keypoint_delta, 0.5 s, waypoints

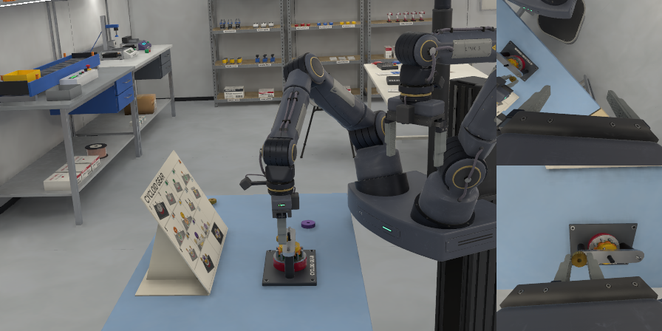R 53 649 1490, -1 100 0, 1 0 100, 28. L 333 392 1299, 0 100 0, 65 0 -76, 110. Base. Camera 775, -1 29 96, 100 5 0

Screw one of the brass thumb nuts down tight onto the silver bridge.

R514509504505499509501499489 L500500500500500500500501500
